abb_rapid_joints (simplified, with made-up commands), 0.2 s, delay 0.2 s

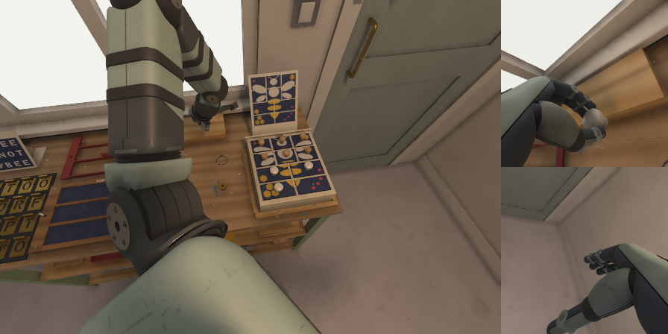R joints 153 -12 -61 123 -57 -9 -17, 430 -356 359, 0 0 -100, 100 0 0, 81, tips 13 -10 103, 18 89 104, 3 90 105, -11 90 102. L joints 141 38 -21 116 38 16 40, 340 547 143, -1 1 -100, -12 -99 -1, 21, tips 13 -22 104, 20 -55 105, 5 -56 106, -9 -36 47. Torso joints 795. Base. Head 47 58. Camera 101 51 713, 36 38 -85, 73 -69 0
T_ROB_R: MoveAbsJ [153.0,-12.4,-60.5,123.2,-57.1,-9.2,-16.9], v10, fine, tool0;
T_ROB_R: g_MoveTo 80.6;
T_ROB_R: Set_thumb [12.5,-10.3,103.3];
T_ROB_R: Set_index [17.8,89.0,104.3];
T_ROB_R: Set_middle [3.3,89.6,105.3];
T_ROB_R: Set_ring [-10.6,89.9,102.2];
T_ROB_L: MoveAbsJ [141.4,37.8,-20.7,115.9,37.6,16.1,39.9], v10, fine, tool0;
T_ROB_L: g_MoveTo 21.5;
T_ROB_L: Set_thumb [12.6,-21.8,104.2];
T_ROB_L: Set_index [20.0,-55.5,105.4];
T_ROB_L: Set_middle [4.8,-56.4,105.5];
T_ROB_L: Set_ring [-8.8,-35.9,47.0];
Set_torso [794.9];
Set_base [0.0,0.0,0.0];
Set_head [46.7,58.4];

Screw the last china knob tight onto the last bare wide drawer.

T_ROB_L: MoveAbsJ [133.6,27.0,-5.0,120.5,47.7,9.7,61.5], v400, fine, tool0;
T_ROB_L: g_MoveTo 6.0;
T_ROB_L: Set_thumb [13.6,-35.9,100.2];
T_ROB_L: Set_index [18.8,-48.2,103.4];
T_ROB_L: Set_middle [4.7,-49.1,103.1];
T_ROB_L: Set_ring [-8.7,-35.9,46.9];
Set_base [0.0,0.1,0.0];
Set_head [46.7,58.3];
